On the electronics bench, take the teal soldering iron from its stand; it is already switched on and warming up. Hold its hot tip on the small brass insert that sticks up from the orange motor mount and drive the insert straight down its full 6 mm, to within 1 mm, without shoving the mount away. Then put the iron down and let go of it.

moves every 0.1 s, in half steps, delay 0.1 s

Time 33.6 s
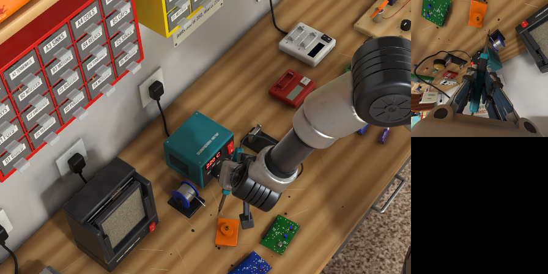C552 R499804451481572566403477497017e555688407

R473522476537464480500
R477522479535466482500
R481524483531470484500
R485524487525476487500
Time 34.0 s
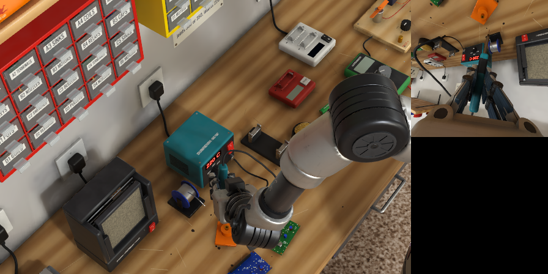C552 R494809446473558577405494471017e549698400

R492528492514486491500
R494530494506494496500
R498522498
hold
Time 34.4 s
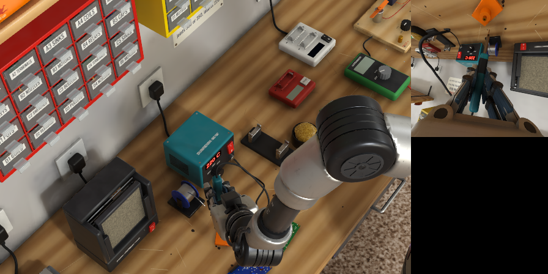C552 R493814445470554579407500464017e545704398

hold
hold
R500500500
R502502500
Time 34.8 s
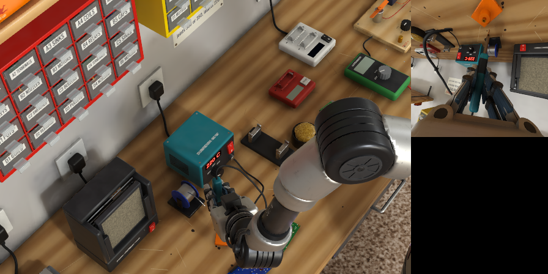C552 R493814445470554578407500464017e545704398

R506502502
R510504503
R510504503
R508506504
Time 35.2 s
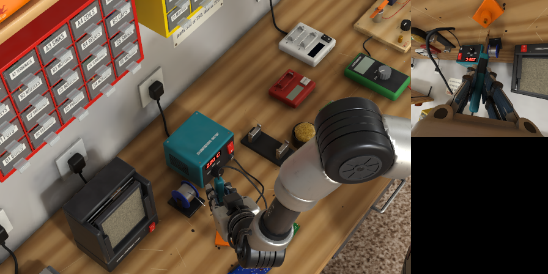C552 R494815445470554578407500464017e545704398

R508508502
R508508502
R508508502
R506510502
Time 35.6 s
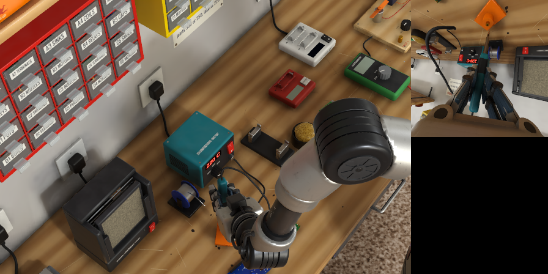C552 R496816446470554578407500464017e545705398

R504510502
R502510502
R500508500
R500506500
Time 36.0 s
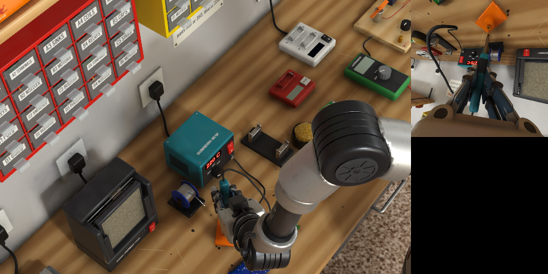C552 R497818446470554579407500464017e544707398

R500504500
R500504500
R500504500
R500504500
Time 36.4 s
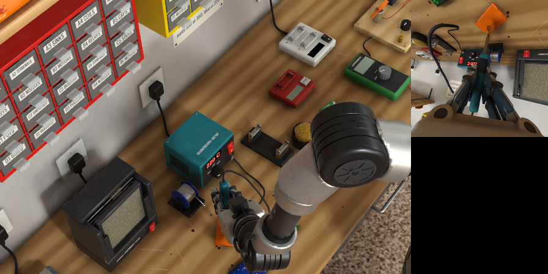C552 R496819446470554579407500464017e544707398

R500500500
hold
hold
hold
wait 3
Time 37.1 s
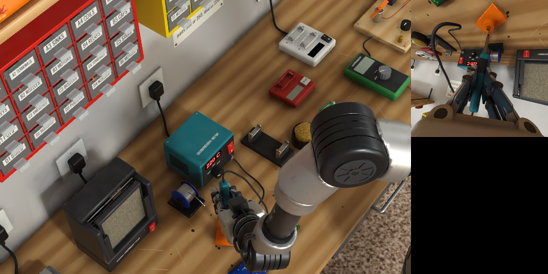C552 R496819446470554579407500464017e544707398

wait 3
R500502500
hold
R500504500
hold
hold
